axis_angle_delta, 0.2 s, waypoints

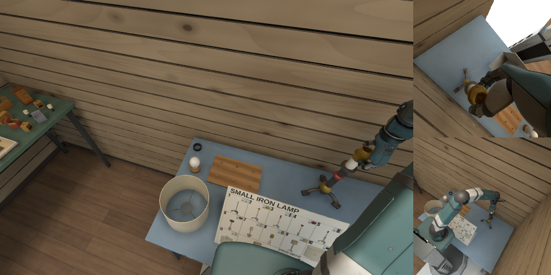R 586 -230 1095, 60 5 -80, -80 -6 -60, 47, tips 14 14 125, 24 75 125, 6 77 126. Base. Camera 12 197 1693, 60 20 -78, 32 -95 0

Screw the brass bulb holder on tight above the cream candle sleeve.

position: 0.2 0.2 0.0; rotation: 0.00 0.00 -1.00 14.9; gripper: 3.2; thumb: 0.1 1.3 -0.1; index: -0.1 -0.7 -0.1; middle: 0.0 -1.0 -0.2
base: 0.0 0.0 0.0
